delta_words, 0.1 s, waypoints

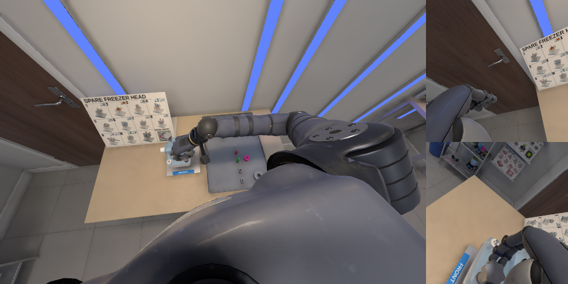R -126 591 235, -4 100 0, -99 -4 -11, 27, tips 14 26 124, 23 67 126, 6 68 125, -10 43 56, -22 41 51. L -569 255 39, 0 100 0, 48 0 -88, 96, tips 15 12 123, 21 -106 124, 4 -106 125, -13 -107 122, -28 -104 102. Base. Head -29 62. Camera 791, 0 89 46, 100 0 0

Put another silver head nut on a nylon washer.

R right 0 tipaway 0 close 2t500499500i500501500m500501500r500499500l501498502 L right 0 B500500500 E504499
